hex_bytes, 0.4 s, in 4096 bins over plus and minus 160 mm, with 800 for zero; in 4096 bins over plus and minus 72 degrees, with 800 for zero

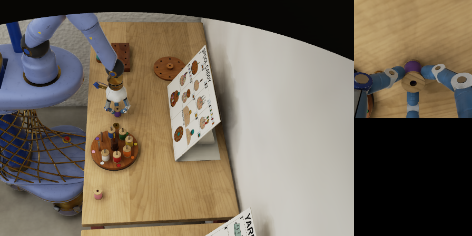R -153 1469 1216, 1 100 0, 76 0 65, 27, tips 0 -21 146, 19 10 147, -20 11 147. Base. Camera 1512, 6 78 63, 100 -7 0

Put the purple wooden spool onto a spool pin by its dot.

7216A15E07FF7FF7AFEAC8008267E97CB7E47DD82A7E37DD800800800
